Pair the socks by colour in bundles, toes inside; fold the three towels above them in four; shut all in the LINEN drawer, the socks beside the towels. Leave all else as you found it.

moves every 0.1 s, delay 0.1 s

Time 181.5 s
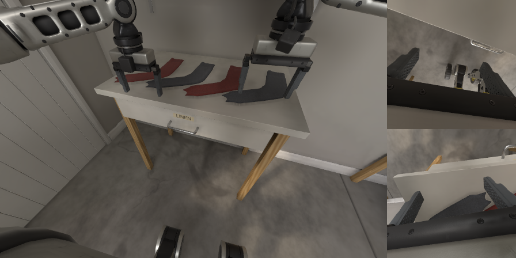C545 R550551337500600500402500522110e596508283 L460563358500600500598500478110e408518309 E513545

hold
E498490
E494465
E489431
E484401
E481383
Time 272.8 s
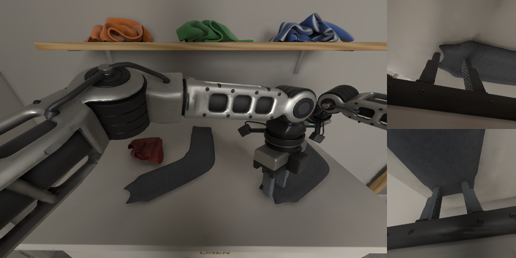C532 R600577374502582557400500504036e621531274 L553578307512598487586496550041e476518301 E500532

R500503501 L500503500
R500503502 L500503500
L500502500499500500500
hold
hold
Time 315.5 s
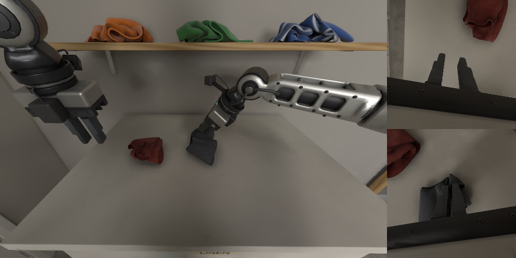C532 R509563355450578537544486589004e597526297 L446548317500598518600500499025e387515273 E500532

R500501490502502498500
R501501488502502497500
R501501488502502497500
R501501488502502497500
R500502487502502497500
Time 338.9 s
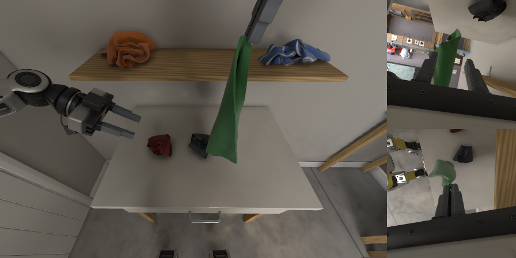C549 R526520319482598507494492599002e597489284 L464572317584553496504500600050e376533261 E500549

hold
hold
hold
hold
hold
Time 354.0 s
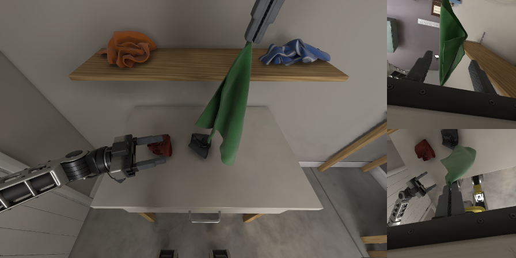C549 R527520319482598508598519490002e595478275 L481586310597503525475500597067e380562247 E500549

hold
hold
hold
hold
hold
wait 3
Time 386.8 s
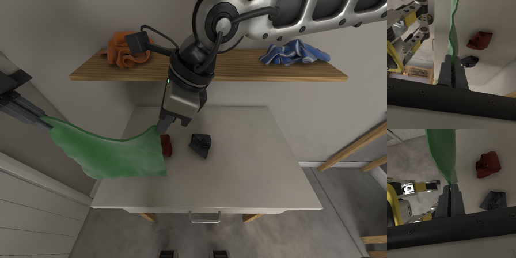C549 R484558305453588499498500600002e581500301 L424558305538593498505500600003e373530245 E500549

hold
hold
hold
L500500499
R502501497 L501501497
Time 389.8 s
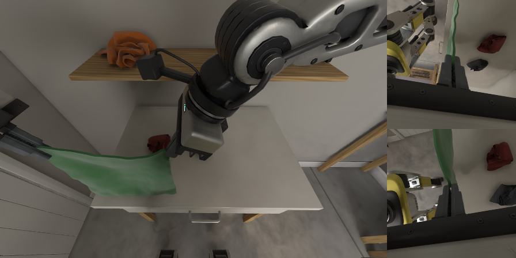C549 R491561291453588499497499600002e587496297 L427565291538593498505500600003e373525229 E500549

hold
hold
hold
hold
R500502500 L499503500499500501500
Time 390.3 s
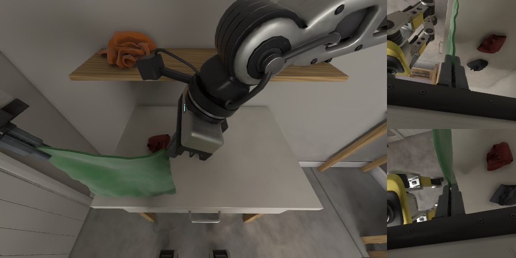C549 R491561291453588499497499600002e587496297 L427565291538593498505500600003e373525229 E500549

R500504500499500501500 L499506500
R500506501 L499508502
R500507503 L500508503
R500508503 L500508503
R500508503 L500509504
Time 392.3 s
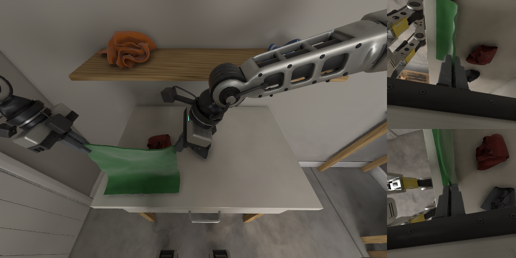C549 R491583309453588498497500600002e585512304 L427588309537593497505501600003e373534247 E500549

R500515515 L500515515e502505513
R500514516 L500514515
R500514516 L500514516
R500515515 L500515515
R500515515 L500515515
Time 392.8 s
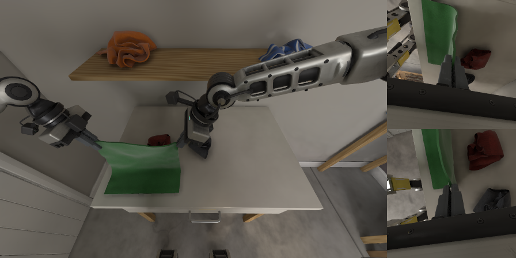C549 R491592317453588498497500600002e584518306 L427597318537593497505501600003e375538255 E500549

R500514515 L500515515
R500514515 L500514515
R500515515 L500514515
R501514514 L500514514
R501508509 L500508509
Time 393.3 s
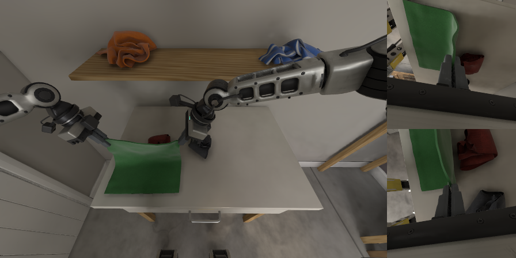C549 R491600326453588498497500600002e582526307 L427605326537593497505501600003e378542263 E500549

R500502503e497499501 L500502503
L499500500501500500500
hold
L500500500
hold
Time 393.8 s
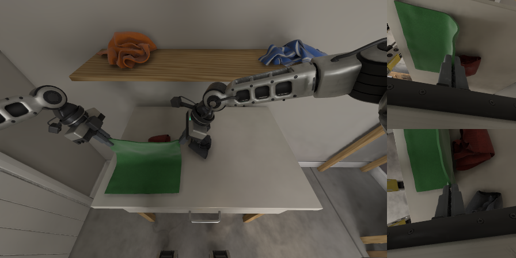C549 R491603328452588499498500600002e581527308 L427608329537593498505500600003e379544264 E500549

hold
L500499500
hold
L500499500
hold
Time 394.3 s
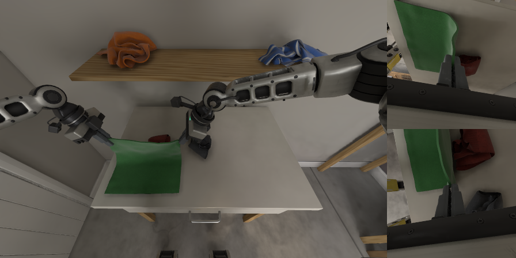C549 R491603328452588499498500600002e581527308 L427607329537593498505500600003e379544264 E500549

hold
hold
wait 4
R499501495502500498500 L500502495501500501500
R499502489503501497500 L499503491503499501500
R499502487503502497500 L499503489504499501500
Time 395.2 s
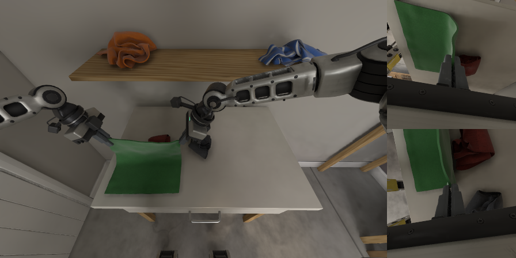C549 R491603327454589500498499600002e580526308 L427607328536593499504500600003e378544263 E500549

R500503487503502496500 L500503489504499501500
R499503487504501496500 L500503489503498501500
R499503487504501497500e489488501 L499503489503499501500
R500504487504502499500e493489500 L500504488504499500500
R500506486505502500500 L501506488505498500500
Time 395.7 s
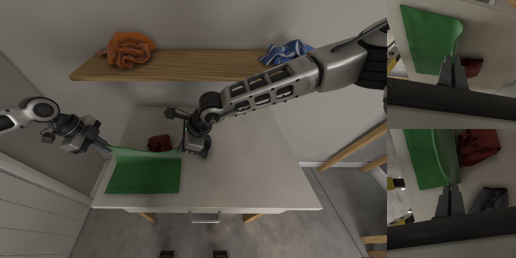C549 R491604320459591507501493600002e576520308 L426609322534594506502493600003e376541256 E500549

R500508486505502500500 L500507488505498500500
R500508486505502500500 L500507487505498499500
R500508486504502500500 L500506488506498499500
R500507486504502500500 L500506488505499500500
R500509487505502500500 L500508489504499500500
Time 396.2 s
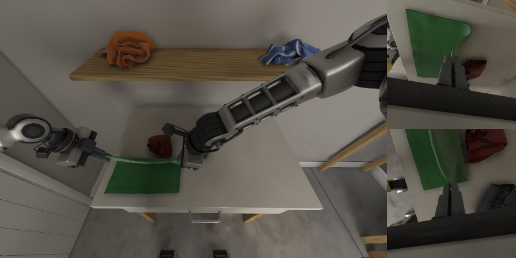C549 R491608312460590517504484599002e574521309 L427612315535592517498483599003e373537247 E500549

R499511489504502500500 L500510490504498500500
R499512490504502500500 L499511490504498500500
R500512490504502500500 L499510490504499500500
R501512489504502501500 L500510491504499500500
R500512490504501500500e495515501 L500510491504499500500
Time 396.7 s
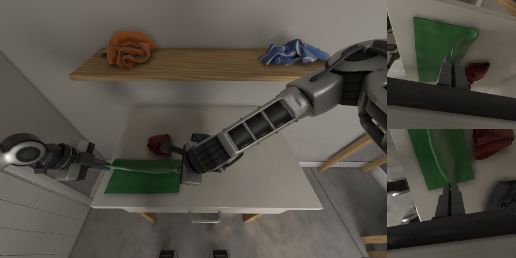C549 R491614306461588525508476597002e573531310 L426617309534591524495476597003e373534242 E500549

R500513490503501500500 L500510490504498500500
R500513490503502500500 L500510490504498499500
R500513491504502500500 L500510493504499500500
R500513493504501500500 L499511494503499500500
R500513494504501500500 L499511495504498500500
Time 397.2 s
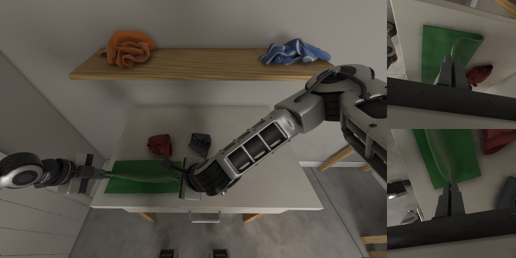C549 R491621300461586532511469595002e570540310 L426623304533589532493469595003e372532240 E500549

R500513494504502500500 L500511494504498500500
R500513494503502500500 L500511494504499500500
R501514494503501500500e493513497 L500511495503499500500
R500515495503501500500e488507499 L500512496503499499500
R498513496e459477507 L500513496
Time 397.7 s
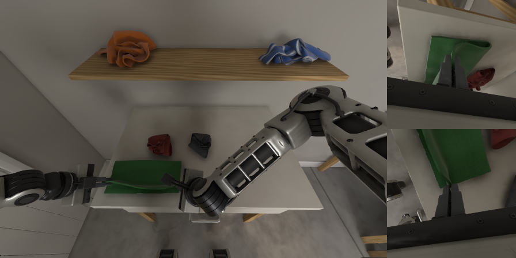C549 R491628297462584539513463592002e567550308 L426629301533586539490462592003e373534240 E500549

R500507499e456464509 L500509497501500500500
R502502502e479480503
Re496496500 L500500500
hold
hold
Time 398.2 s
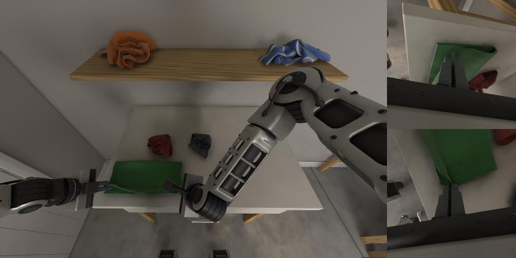C549 R491632296462583540514462591002e554541310 L426633300533585540490461591003e373536241 E500549

hold
hold
L499501501
hold
hold
hold
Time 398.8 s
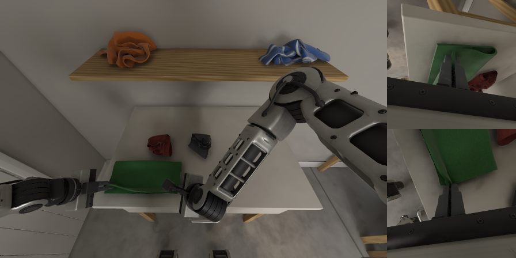C549 R491632296462583540514462591002e554541310 L426634300533585540490461591003e373536241 E500549

R500500500500500500525 L500500500500499500525
hold
hold
hold
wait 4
R504498497499500500500e511504500 L498499495500501500500
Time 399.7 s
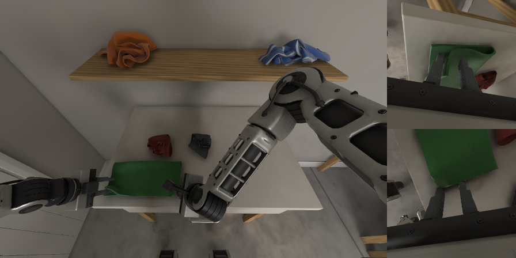C549 R491632296462583540514462591027e554541310 L426633300533585541489461591028e373536241 E500549

R507495494497499501500e526509499 L496497490
R506494492496499502500e540523494 L496496489
R506494493496499502500e547532488 L497495490499501501500
R509492496497498501500e537517490 L497495491497502502500
R511490498497497500500e526500494 L498494493496504501500
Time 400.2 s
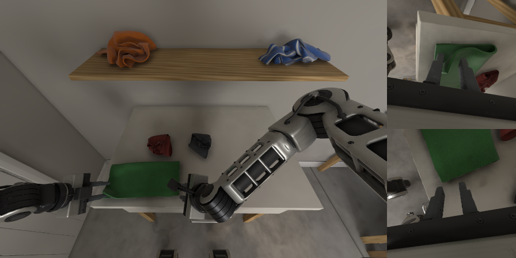C549 R494629293460585535513468594027e570550308 L424631295532586539491462592028e372532238 E500549

R510489498496496499500e522494496 L498493493496505501500
R510489498496496499500e518491497 L499494493496504502500
R511489498496497499500e518490497 L499494492496504502500
R512488499496497499500e520489496 L500493494496506502500
R518485502496494497500e521476497 L506492499496510503500
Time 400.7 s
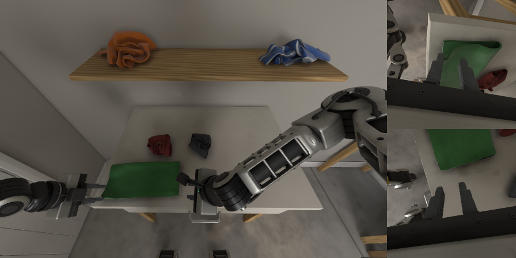C549 R500623292459588526507475597027e582547305 L423628291533590529500469595028e372528236 E500549

R526481507497492494500e522462497 L511491504497514505500
R529478509497492493500e525464492 L514491506498516505500
R529478508496492494500e527467488 L514491506498516505500
R529478508496491494500e525465485 L514491507497516505500
R530478509497491493500e523469483 L513492507497516505500
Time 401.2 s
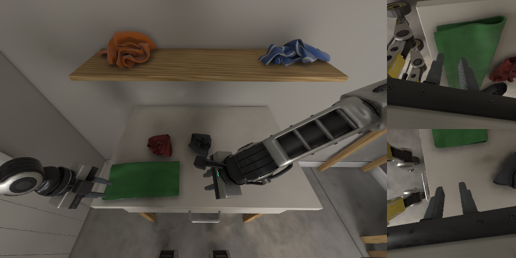C549 R515612296465593514490481598027e596531301 L430623293531594515529475593028e372532239 E500549

R530479509497492493500e522474481 L513492507497517506500
R529478509497492493500e524481479 L513490507498516506500
R530478509496491493500e522488478 L513491507498516505500
R529478508496491494500 L515492507497516505500
R525481507498492495500 L519496507499516505500
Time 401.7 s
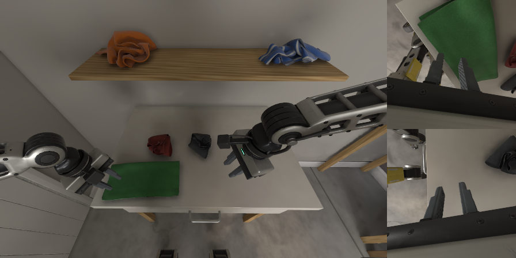C549 R531599301475597504472489595027e609518290 L437618297524597502559484579028e374540248 E500549

R521485506500493495500 L523500507501516505500
R519486506501493495500 L526501506501516505500e514519531
R519486507500493495500 L526501506501516505500
R520487507500494495500 L526501507502516505500
R520487506501494495500 L526501507502516505500
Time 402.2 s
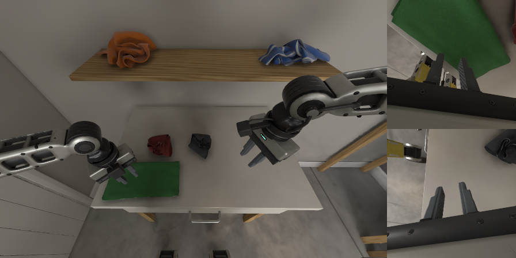C549 R543591304484599500459493591027e616514281 L451618301514599497582491557028e381551264 E500549

R519486506501493496500 L526501506501516504500
R519486506500493496500 L525501507501516504500
R520486506500494495500 L525501507502517505500
R519485506500494495500 L526500507502517505500
R519485506500493496500 L526501507501516505500
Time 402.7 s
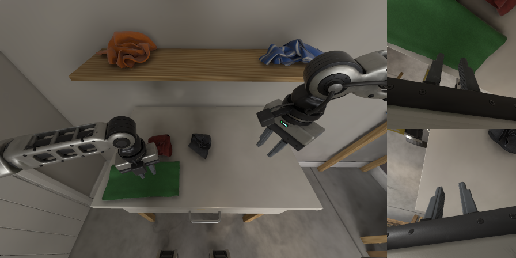C549 R554583307492600500447496585027e620512274 L465618304504600497596497528028e394559280 E500549

R519486506501493496500 L526501507502516504500
R520487506501494495500e503495491 L526501507502516504500
R518487506500494495500 L523500507502515504500e528500521
R511492504 L514500504501509503500
hold
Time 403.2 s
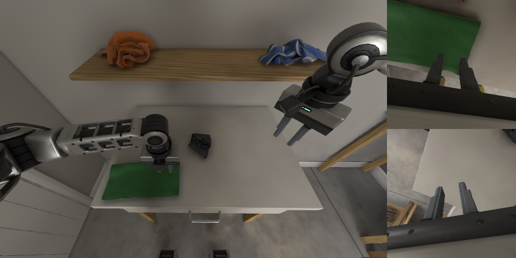C549 R564575310499600500437500578027e622510269 L478618308495600501600505499028e409562293 E500549

L500500500
hold
R500500500
hold
L501500500
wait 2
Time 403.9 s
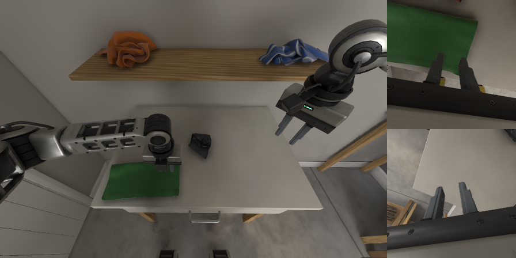C549 R564575311500600500437500578027e622510269 L479618308494600501600506499028e411562294 E500549

hold
L507510500500500501514
L514519500500500503500
L517522499499500503500
R500500500 L515522499499500503500
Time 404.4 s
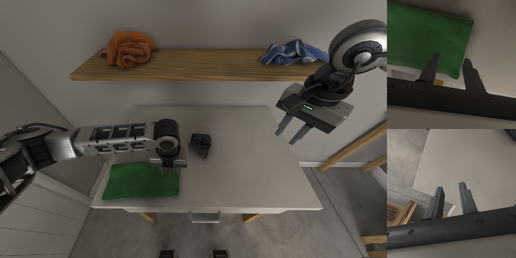C549 R564575311500600500437500578027e622510269 L483624308492600500600508499042e415564295 E500549

L509518500
L503514500
L500513500
L500512500
L500509500
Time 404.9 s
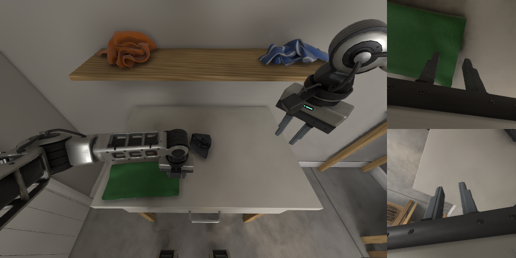C549 R564575311500600500437500578027e622510269 L486633308490599500599510499042e421569295 E500549

L500505500
L500503500
L500503500
L500504500
L500504500
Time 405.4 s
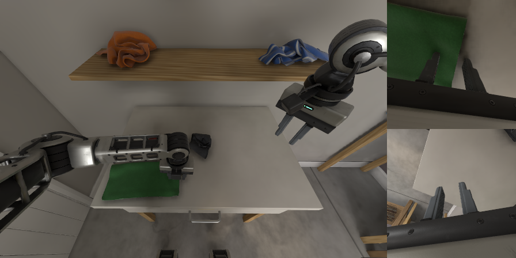C549 R564575311500600500437500578027e622510269 L486636308490599500599510499042e422570294 E500549

hold
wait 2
L499501500500500499493
L498501500
L498502500500500499493
L497502500500500499500
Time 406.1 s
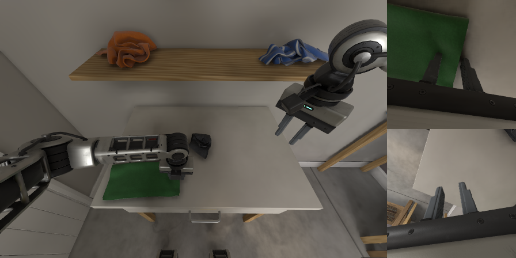C549 R564575311500600500437500578027e622510269 L486636308490600500600510499035e421571294 E500549

L497502500500500499493
L496502500500499499500
L496503500500499499493
L496503499500500499500
L497503499500500499494
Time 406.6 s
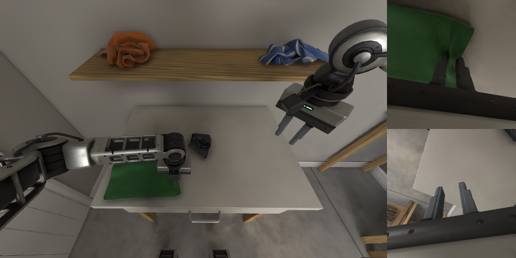C549 R564575311500600500437500578027e622510269 L485636308492600500600508499017e419570293 E500549

L497503500500500499500
L497504499500500499496
L496504499499500499500
L496504499499500499497
L495504499
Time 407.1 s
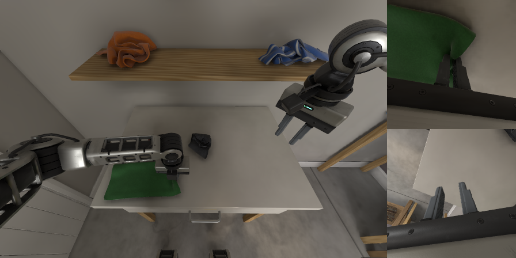C549 R564575311500600500437500578027e622510269 L484636308494600501600506499008e417570293 E500549

hold
hold
L498504499500499500497
L498504499500499500504
L498504499499500500500
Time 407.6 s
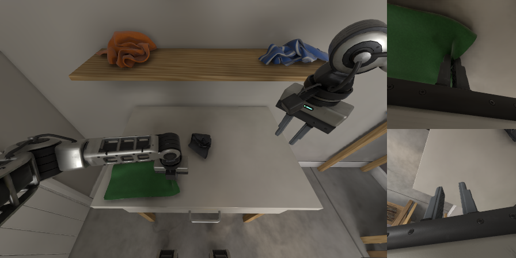C549 R564575311500600500437500578027e622510269 L483636308495600501600505499006e416570292 E500549

hold
hold
hold
hold
L496497499e496495501
L494490499
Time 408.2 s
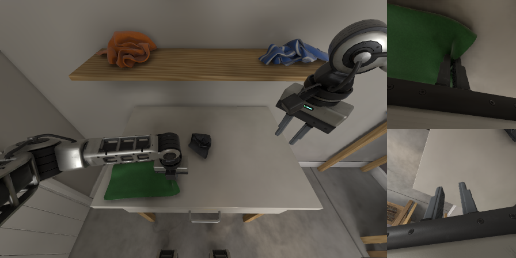C549 R564575311500600500437500578027e622510269 L483636308495600501600505499006e416570292 E500549

L494485500499500499500
L495483500
L493485500500499499500
L491488500500500498500
L490489500500500498500
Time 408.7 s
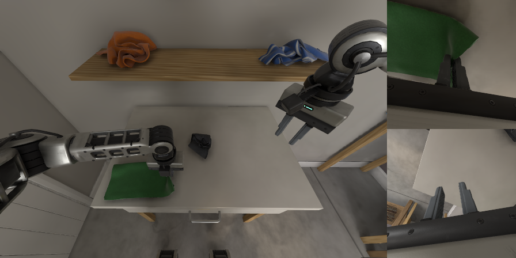C549 R564575311500600500437500578027e622510269 L479628308497600500600503499006e412566292 E500549

L490488500500500498500
L490488500500500498500
L490489500499500498500
L491489500499500498500
L490490500500500497500
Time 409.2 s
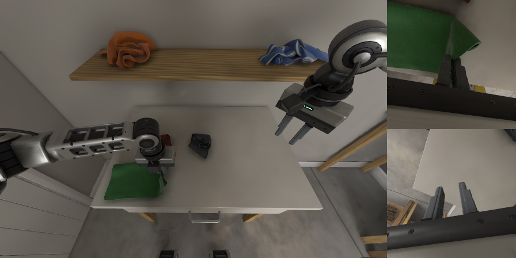C549 R564575311500600500437500578027e622510269 L474622308501600499600499499006e404562289 E500549

L487490500500500497500
L485491500500500497500
L484492500500500497500
L483492500500500497500
L483492500500500496500
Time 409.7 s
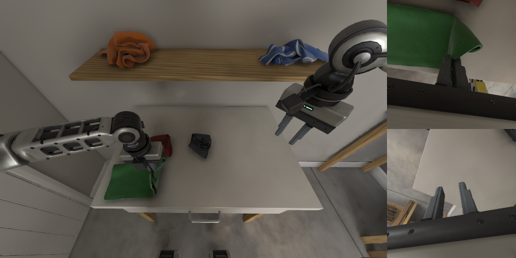C549 R564575311500600500437500578027e622510269 L466616308507600500600493499006e396558284 E500549

L483492500500500496500
L483492500500500497500
L485492499500500497500
L491495500
L497499500
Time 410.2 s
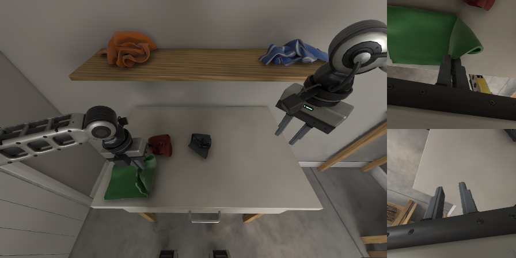C549 R564575311500600500437500578027e622510269 L457612308513599500599487499006e387552275 E500549

hold
hold
hold
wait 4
L493501500500500498500
L486502500500501496500
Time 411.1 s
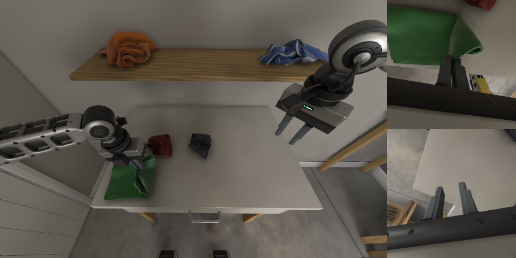C549 R564575311500600500437500578027e622510269 L457612308513599500599487499006e386552274 E500549

L483503499500501495500
L483503499500501495500
L484502500500501496500
L484502500499501496500
L484503499499501496500
